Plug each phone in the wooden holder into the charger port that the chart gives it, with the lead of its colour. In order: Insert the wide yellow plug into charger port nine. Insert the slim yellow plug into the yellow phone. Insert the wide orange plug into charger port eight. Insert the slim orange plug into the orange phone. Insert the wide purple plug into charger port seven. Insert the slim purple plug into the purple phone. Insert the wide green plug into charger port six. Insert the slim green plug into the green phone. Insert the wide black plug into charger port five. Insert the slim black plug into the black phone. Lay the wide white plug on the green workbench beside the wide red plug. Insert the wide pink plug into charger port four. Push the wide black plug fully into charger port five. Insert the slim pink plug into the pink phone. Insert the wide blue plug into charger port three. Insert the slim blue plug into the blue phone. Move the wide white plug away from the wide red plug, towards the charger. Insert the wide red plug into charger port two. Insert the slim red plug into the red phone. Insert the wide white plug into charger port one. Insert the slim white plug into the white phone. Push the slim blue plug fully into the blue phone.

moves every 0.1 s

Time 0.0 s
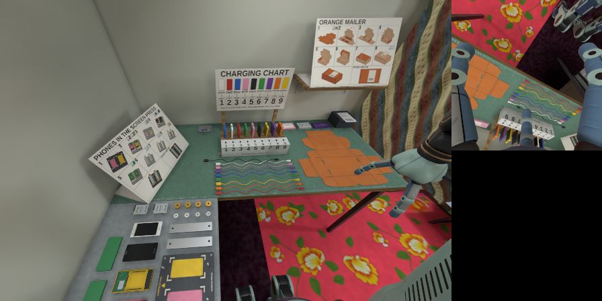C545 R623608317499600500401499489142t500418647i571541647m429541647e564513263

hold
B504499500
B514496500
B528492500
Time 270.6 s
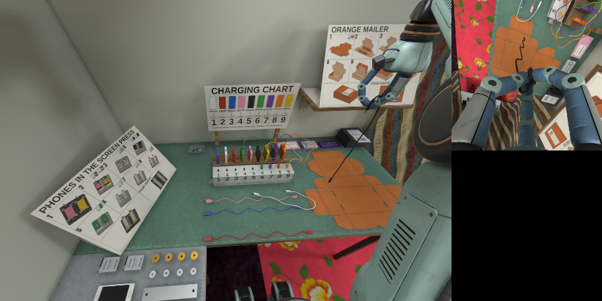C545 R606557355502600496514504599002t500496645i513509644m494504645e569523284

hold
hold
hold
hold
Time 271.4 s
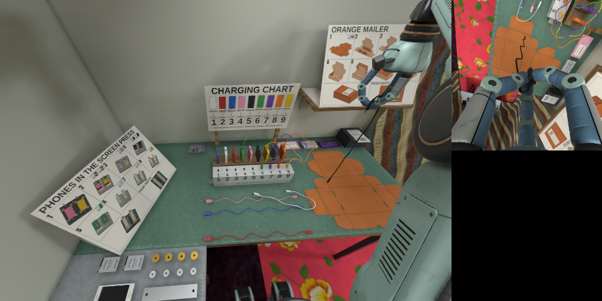C545 R606557355502600496514504599002t500496645i513509644m494504645e569523284

R500500499500498500500
R501504491500490500500
R501510481500481500500
R500514473500473500500
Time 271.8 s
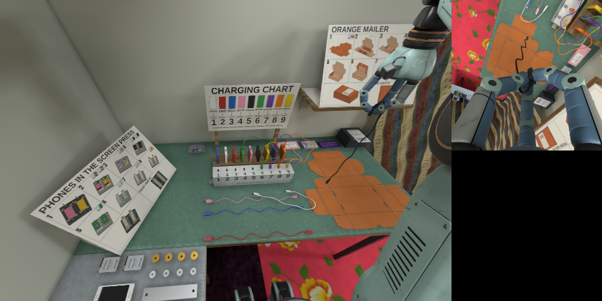C545 R606560351502600496499504600002t500496645i513509644m494504645e567520278

R499516469500468500500
R500518473500469500500
R500520479499473500500
R501522486499481500500
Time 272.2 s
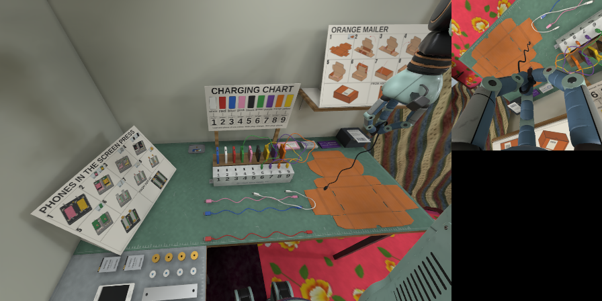C545 R606569339503600497453504588002t500496645i513509644m494504645e560514266

R501522490499489500500
R500520493
R500517495500499499500
R500513496
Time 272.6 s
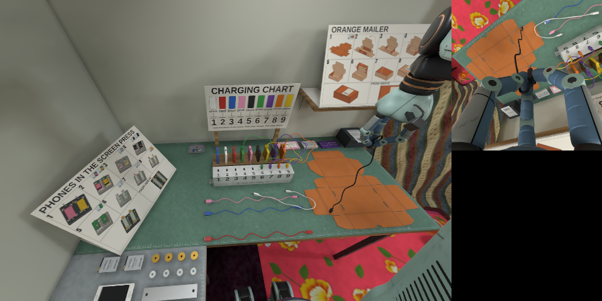C545 R606577336504600497447505585002t500496645i513509644m494504645e559513263

R500510497500500500500
R499513499
R498518500
R495524500
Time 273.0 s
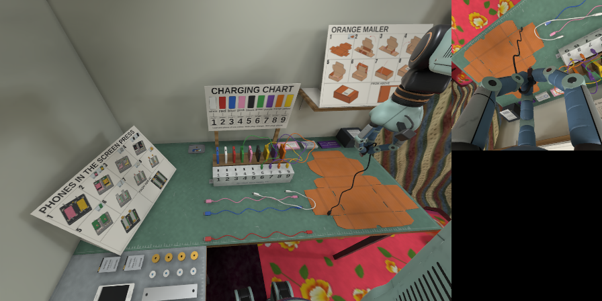C545 R605584335504600497447505585002t500496645i513509644m494504645e558512263

R492527500
R483527499
R473525498
R462524498
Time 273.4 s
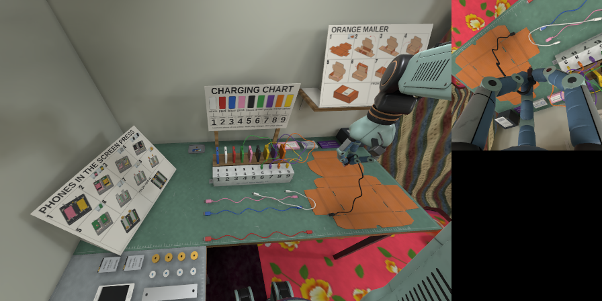C545 R596596335504600497447505585002t500496645i513509644m494504645e556512262

R454525498
R452527500
R453530501
R455533504
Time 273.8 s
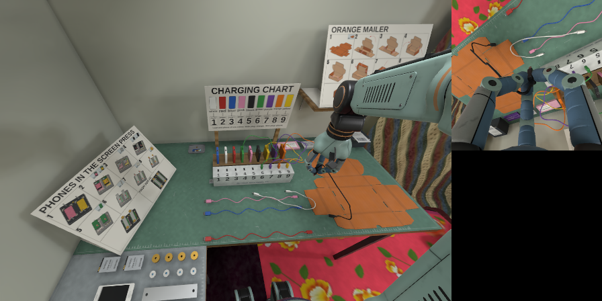C545 R578607335505600497447505585002t500496645i513509644m494504645e553511259

R455534507
R457533514
R460530523
R463524533
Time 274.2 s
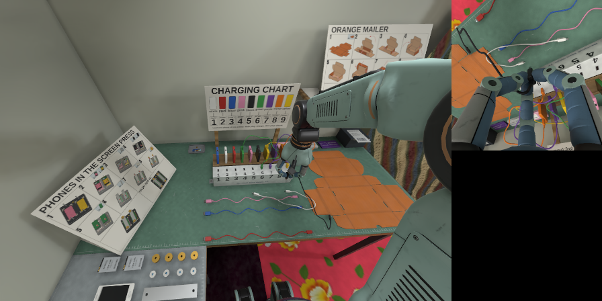C545 R558622342505600496447506585002t500496645i513509644m494504645e552514268

R466519540
R468517543
R469516545
R470515545501500501500
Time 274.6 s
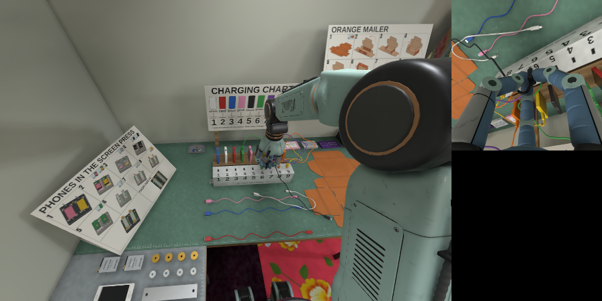C545 R544629361505600496447506585002t500496645i513509644m494504646e548523286

R472516543
R480522532
R489526519
R495523508
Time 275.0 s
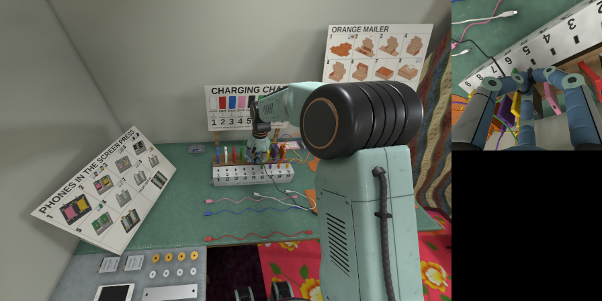C545 R536638372505600496447506585002t500496645i513509644m494504645e544533299

R499518502
R501510501
hold
R500500500
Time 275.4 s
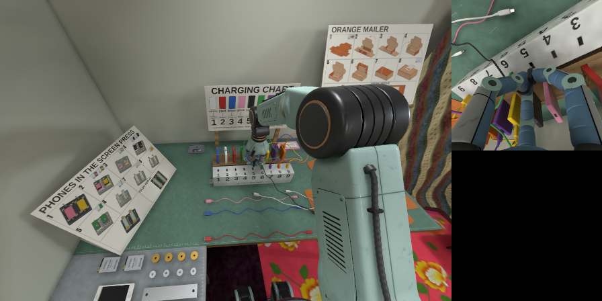C545 R536643373504600497447505585002t500496645i513509644m494504645e544535301

hold
R500501500
R501505501501497500500
R501509502501495500500
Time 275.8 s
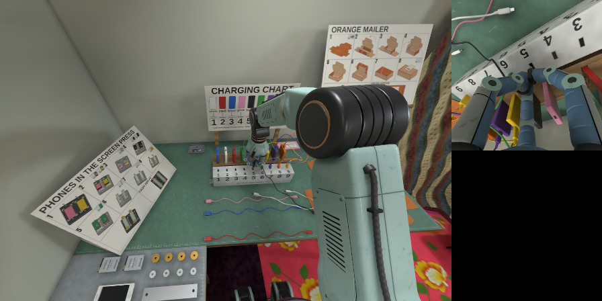C545 R536644373504600498445504583002t500496645i513509644m494504646e544535301

R500508501501496500500
R500506501
R500504500
R500504500
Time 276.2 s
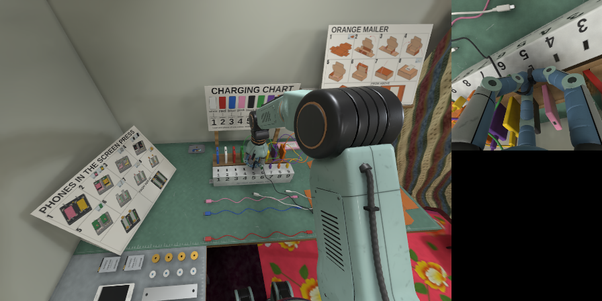C545 R536647373504600499443503582002t500496645i513509644m494504645e544536302

R500503500
R500503500
hold
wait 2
R500503500
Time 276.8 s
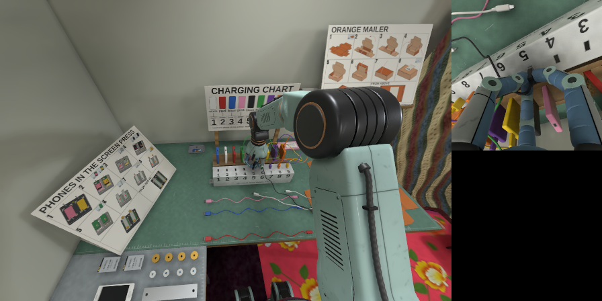C545 R536648374504600499443503582002t500496645i513509644m494504645e544537303

R500505500500501500500
R500508500500504500500
R500510499499506500500
R500510500499498500500
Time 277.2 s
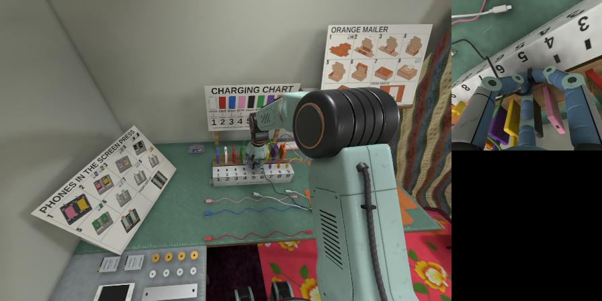C545 R536649374504600499446503584001t500496645i513509644m495504645e543537304

R500510500500490500500
R500508499502495500500
R500506498503503499500i474483481
R499506499501506497500
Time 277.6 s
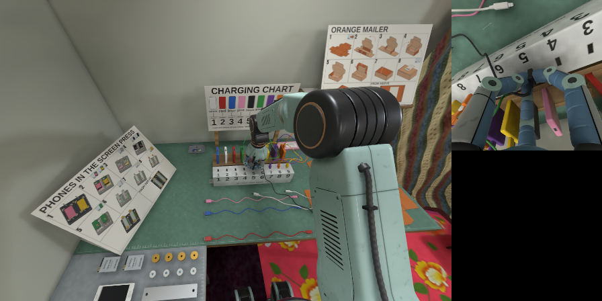C545 R536650374504600502442501582001t500496645i513509643m494504645e543536303

R498507500497505496500
R499507501494501499500
R501507502494497503500i474484481
R502508500498495505500
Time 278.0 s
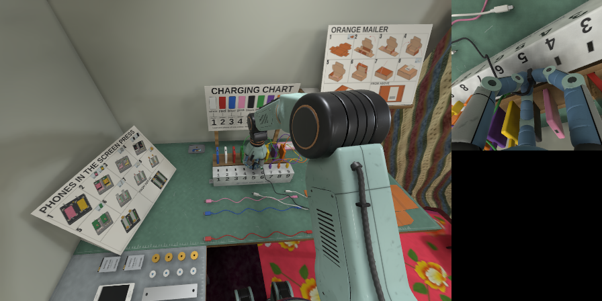C545 R536650374505600496443506582001t500496645i513509643m495504645e543539305

R502508499502496505500
R501507499502499501500
R499507499501502497500
R499507500500503496500
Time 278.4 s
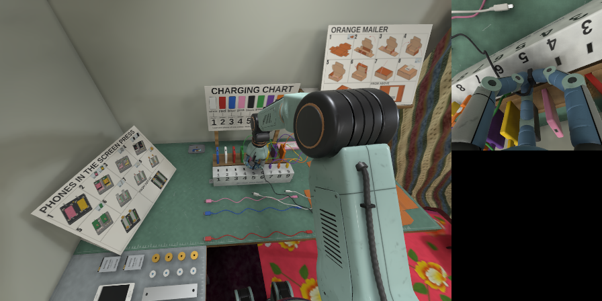C545 R536650374502600499442502581001t500496645i513509643m494504645e544538304

hold
hold
R500505499t500518488i480487487m523486481
R500503499t500506497i492495497m509495495
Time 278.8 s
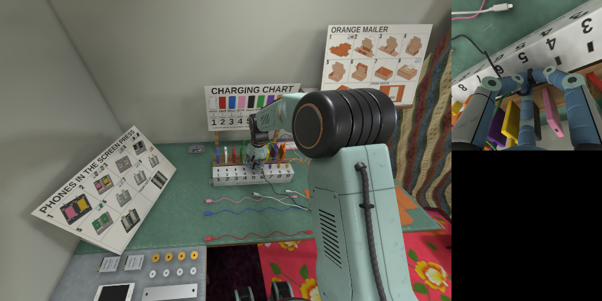C545 R536650374504600499443503582002t500496645i513509643m494504645e543538304

R500502499t500499500i501500500m499500500
R500501499t500497500i502501500m498501500
Rt500495500i503502500m496502500
Rt500483500i513507501m488507500
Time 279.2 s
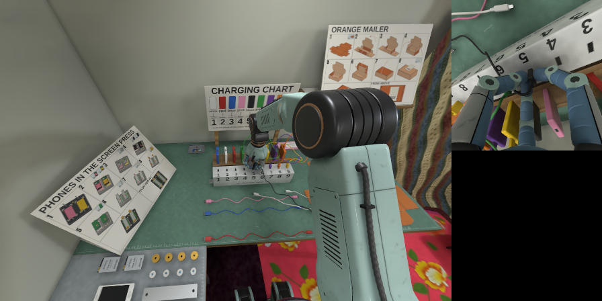C545 R536650373504600499443504582008t500492645i516511644m491505646e543537304

R500499500t500480500i516508502m488507500
R500495500t500487501i510504502
R500490500t500496501i501500502
R499485500i494496501m498501501
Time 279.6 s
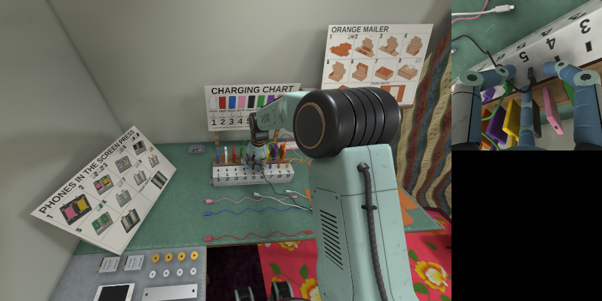C545 R536648373504600499443504582038t500475646i528516646m480511646e544537303

R497480500i493496500
R495479500
R496486500
hold
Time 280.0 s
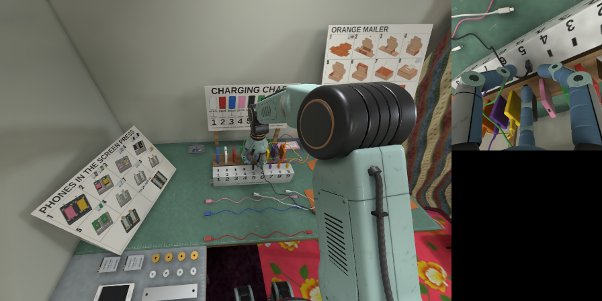C545 R535640373504600499443503582033t500476647i522513647m479512647e543534300

hold
hold
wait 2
B500497500
B501493500
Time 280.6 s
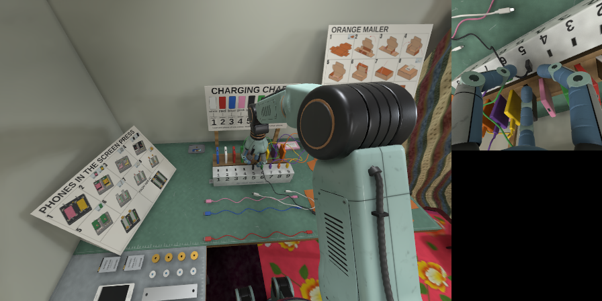C545 R535640373505600499443504582033t500476647i522513646m479512647e544534300

B501487500
B502482500
B502477500
B502473500
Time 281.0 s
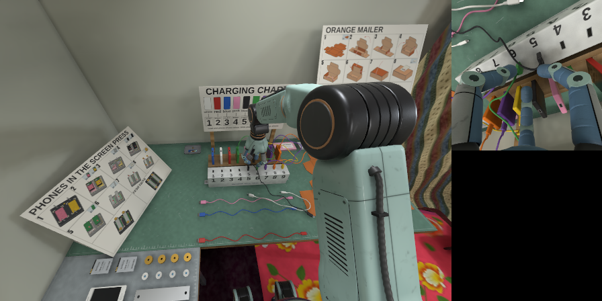C545 R535640373505600499443504582033t500476647i522513646m479512647e545534300

B503470500
B503468501
B503466501
B503464500
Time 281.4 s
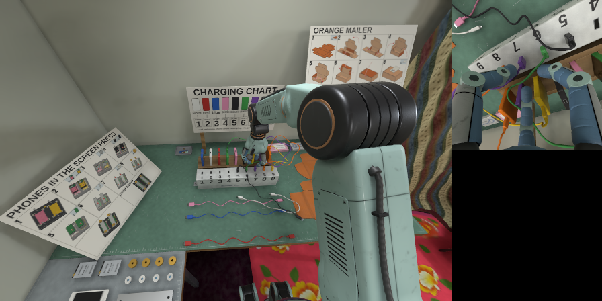C545 R535640373505600499443504582033t500476647i522513646m479512647e544534300

B503464500
B503464500
B503465500
B503467500
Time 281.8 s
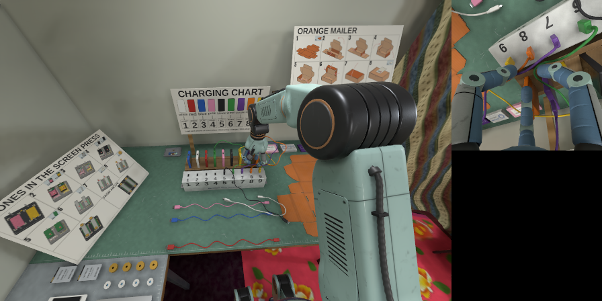C545 R534640373504600499443504582032t500476646i522513646m479512647e543534300

B503470501
B503473501
B502476500
B502481500
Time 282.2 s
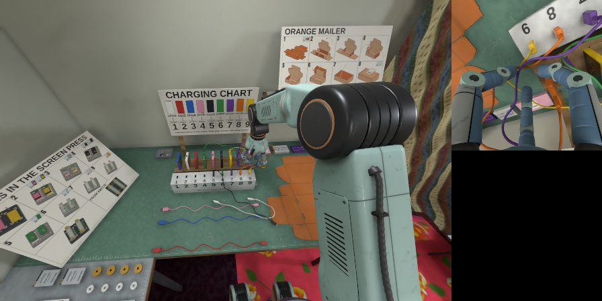C545 R534640373504600499443504582032t500476646i522513646m479512647e543534300

B501486500
B501491500
hold
hold
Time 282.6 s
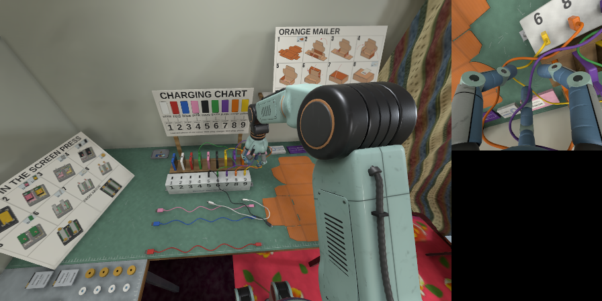C545 R534640373504600499443504582032t500476646i522513646m479512647e543534300

hold
hold
hold
R493488500500496500500
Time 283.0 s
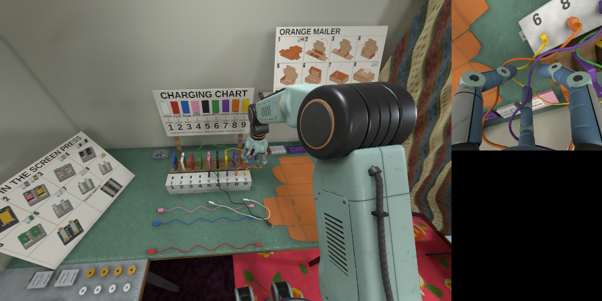C545 R534640373504600499443504582032t500476646i522513646m479512647e543534300

R485474498499490500500
R480463490498475500500
R479459479498461501500
R488471462498454501500
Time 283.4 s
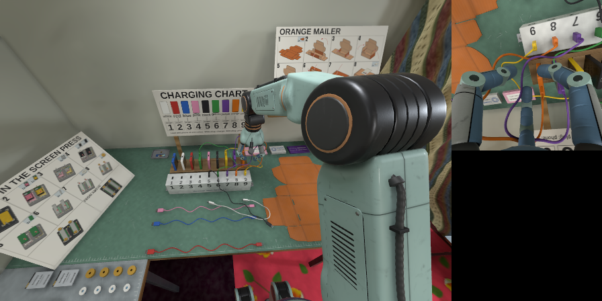C545 R528628370505600498423505563032t500476646i522513646m479512647e542528292

R499488448497453501500
R505497440497451501500
R508503440497452501500
R513513443497452500500
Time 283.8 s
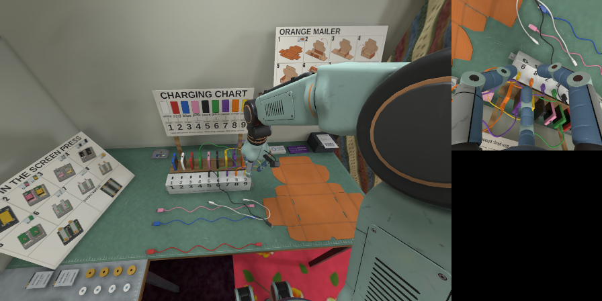C545 R528623345504600499401503487032t500476646i522513646m479512647e545516273

R517524449497452500500
R521535456497452501500
R523541465497453501500
R522547471497452501500
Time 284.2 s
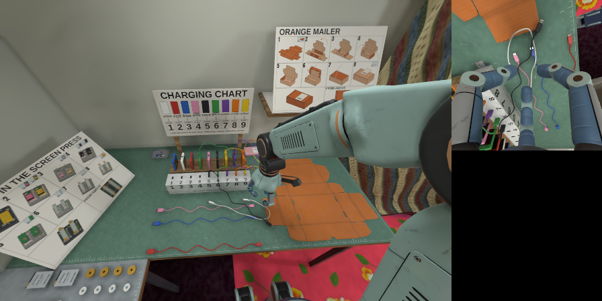C545 R535635327503600498428501431032t500476646i522513646m479512647e548513266

R519549477497455501500
R512546485498468500500
R504539494500483500500
R501531499
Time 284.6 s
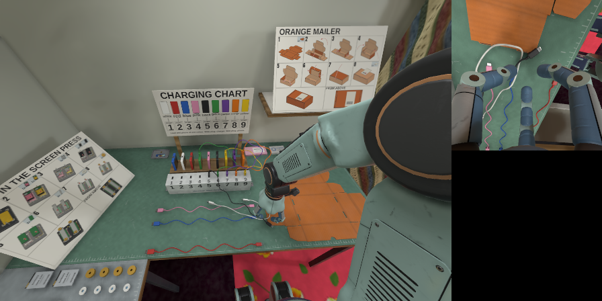C545 R542657318503600496477497403032t500476646i522513646m479512647e547518278

R500521500500498500500
R500510500
hold
hold
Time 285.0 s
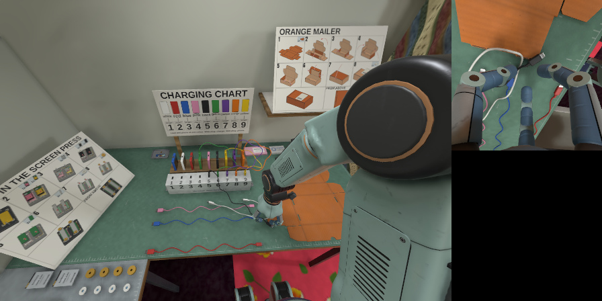C545 R542662318504600496479497402032t500476646i522513646m479512647e546521283

hold
Rt500504501i504502500m503498501
hold
Rt500505501i504502500
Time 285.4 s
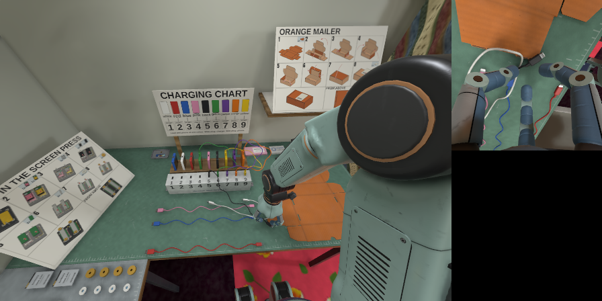C545 R542662318504600497479497402031t500479647i524514646m481511648e546521283

Rt500506499i505503500m505497499
Rm505497499
Rm504498499
Rt500501500i502501500
hold
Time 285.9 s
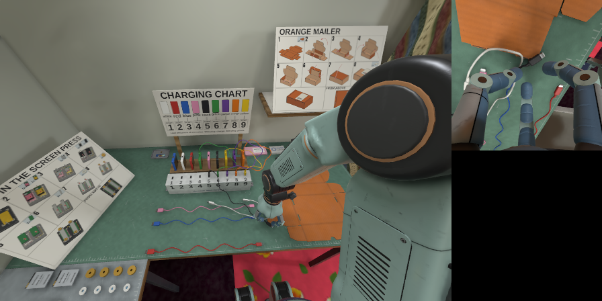C545 R542662318504600497479497402027t500485647i529517647m486508647e546521283

hold
Rt500496499
hold
Rt500496499
Rt500493501
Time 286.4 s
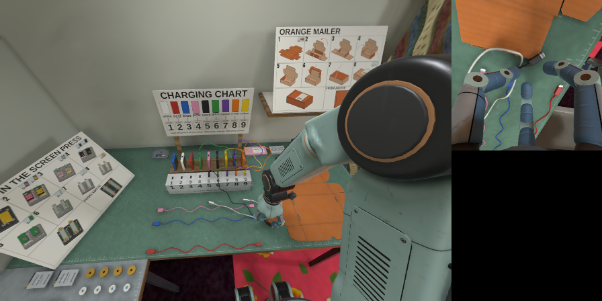C545 R542662318504600497479497402030t500480646i529517647m486508647e546521283

Rt500493501
Rt500492501
Rt500493501
Rt500492501
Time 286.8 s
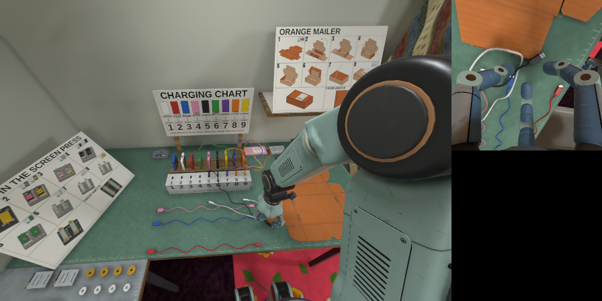C545 R542662318504600497479497402036t500472647i529517647m486508647e546521283

Rt500492501
Rt500493500
Rt500493500
Rt500493500
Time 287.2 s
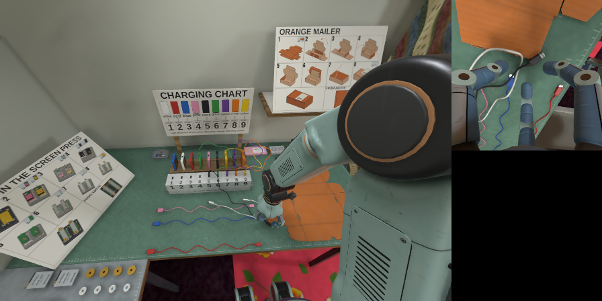C545 R542662318504600497479497402042t500463648i529517647m486508647e546521283

R500500499500501500500t500493500
R502501494497505502500t500493500
R505501489493509504500t500493499
R506501487491510505500t500493499
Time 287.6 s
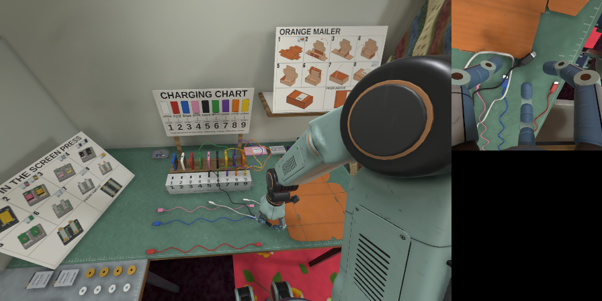C545 R543663315499599490470490405048t500453647i529517647m486508647e547521284

R506501486491510505500
R506501485492511505500
R506501487492510505500
R503501492495506503500
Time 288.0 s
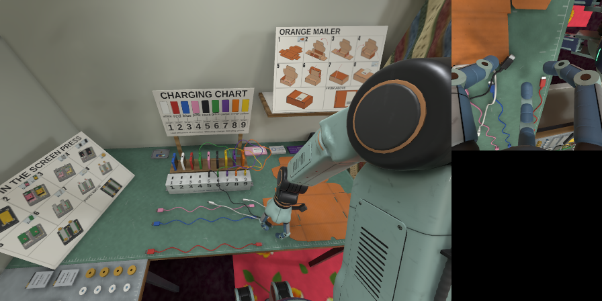C545 R545663309489597479458477412051t500449647i529517647m486508647e550523286

hold
hold
R500500500
hold
R499504497
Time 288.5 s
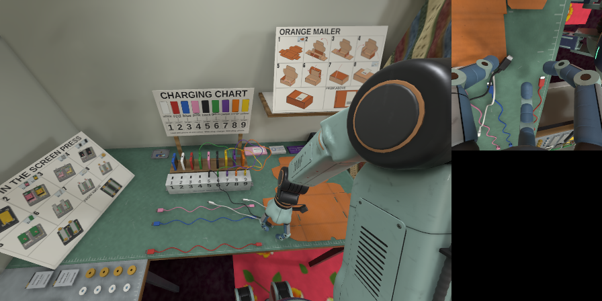C545 R545663308489597479457476413051t500449647i529517647m486508647e551523286

R498509494
R498510495
R499509498
R496505497
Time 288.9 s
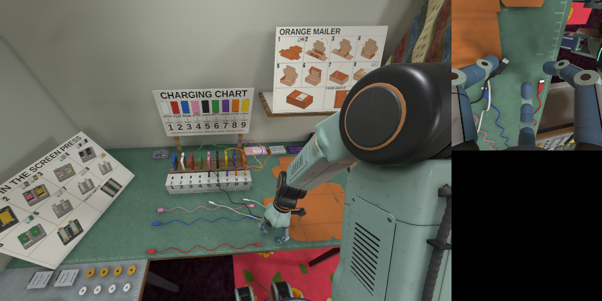C545 R544667306489597479457476413051t500449647i529517647m486508647e550525289

R493502495
R491501493
R490501494
R494501500
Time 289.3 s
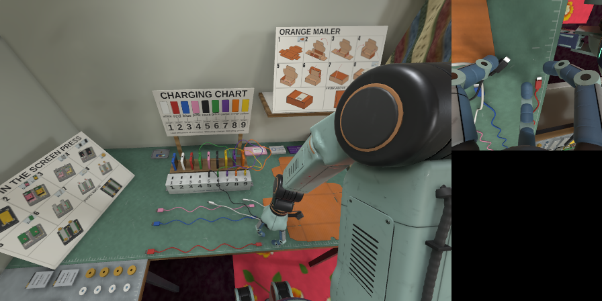C545 R541667304489597479457477413051t500449646i529517647m486508647e549524288

R498501507
R500501513
R499500516
R499500517
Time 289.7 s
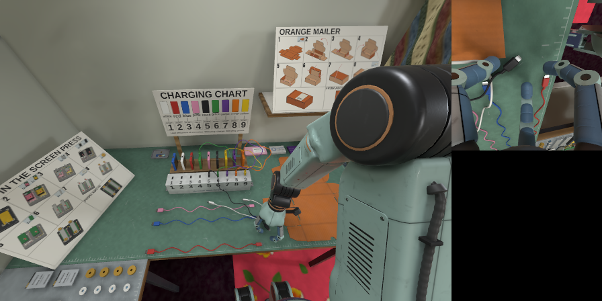C545 R540667309489597479457476413050t500451646i529517647m486508647e548525290

R499501518
R499500519
R500499517
R501495507
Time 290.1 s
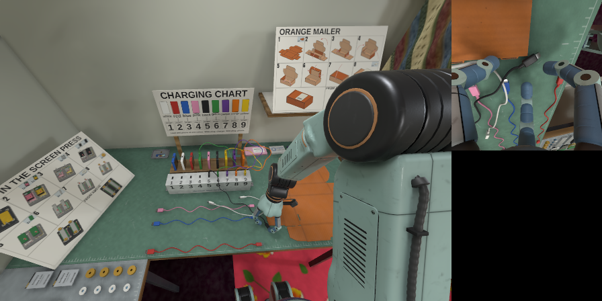C545 R540667315489597479457476413050t500450647i529517647m486508647e548527293

R503489498
R502484493504499497500
R499484492509497494500
R495494496512495491500
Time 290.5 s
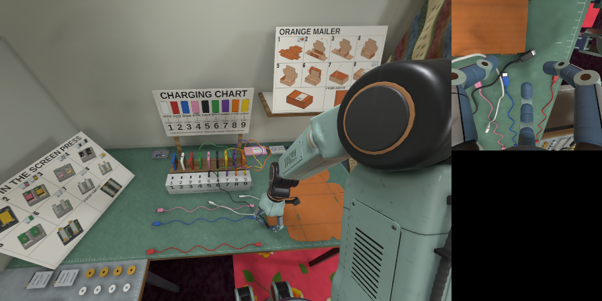C545 R540661315494599485458484411051t500450647i529517647m486508647e548522285

R492503500512495491500
R493504501507497495500
hold
R500500500
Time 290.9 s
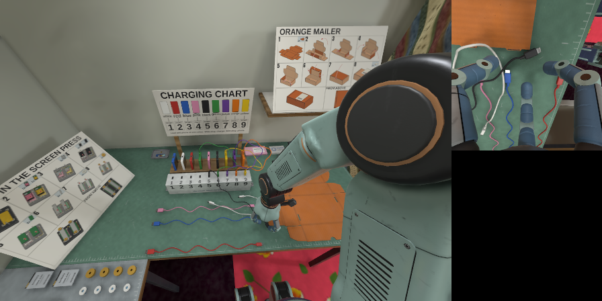C545 R539662315503600496462497408051t500450647i529517647m486508647e545521282

hold
Rt500509500
Rt500504502
Rt500504502
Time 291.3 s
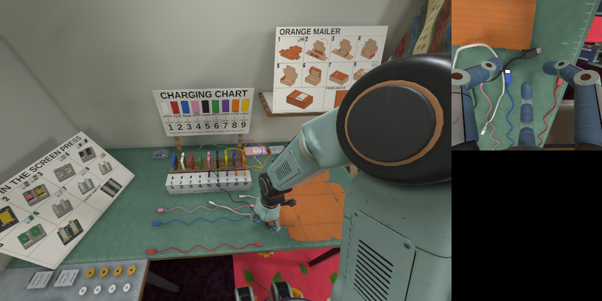C545 R539662315503600496461497408047t500455648i529517647m486508647e545521282

Rt500504502
Rt500506501
Rt500507501
Rt500507500
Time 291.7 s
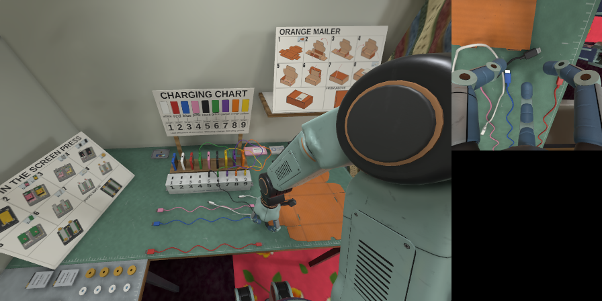C545 R539662315503600496461497408043t500461649i529517647m486508647e545521282

Rt500508500
Rt500508500
Rt500508500
Rt500508499
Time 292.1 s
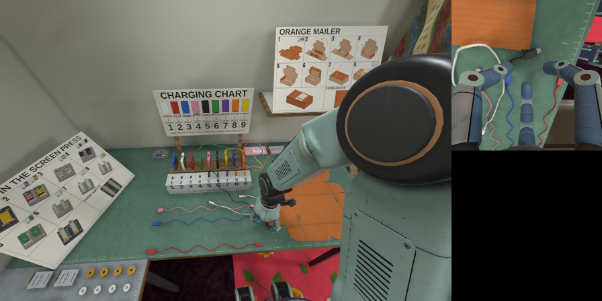C545 R539662315503600496461497408036t500471649i529517647m486508647e545521282

Rt500508499
Rt500508499
Rt500508499
Rt500508498
